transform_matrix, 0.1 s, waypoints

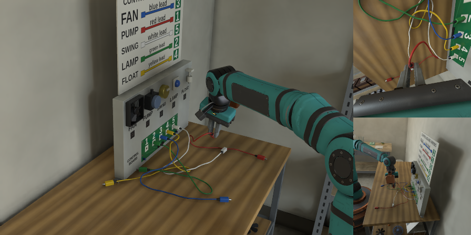R 677 -287 135, 23 -22 -95, 96 22 18, 12. Base. Camera -67 721 778, 61 -67 -43, -72 -69 4
matrix: -0.166 0.959 0.231 0.677 0.952 0.217 -0.218 -0.287 -0.259 0.183 -0.948 0.135; gripper: 0.012
base: 0.000 0.000 0.000

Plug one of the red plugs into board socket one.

matrix: -0.419 0.809 0.412 0.694 0.867 0.492 -0.083 -0.235 -0.270 0.322 -0.908 0.147; gripper: 0.000
